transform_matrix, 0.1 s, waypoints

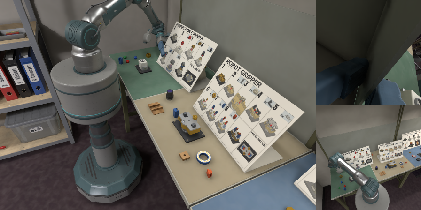R 539 127 69, -24 -86 -46, -87 -3 50, 2. Base. Camera -60 -1055 706, 33 70 -63, 91 -42 0
matrix: 0.438 -0.867 -0.238 0.539 -0.517 -0.026 -0.855 0.127 0.735 0.498 -0.460 0.069; gripper: 0.002
base: 0.000 0.000 0.000

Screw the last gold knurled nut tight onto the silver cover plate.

matrix: 0.430 -0.870 -0.240 0.519 -0.523 -0.024 -0.852 0.128 0.736 0.492 -0.466 0.069; gripper: 0.000
base: 0.000 0.001 0.000
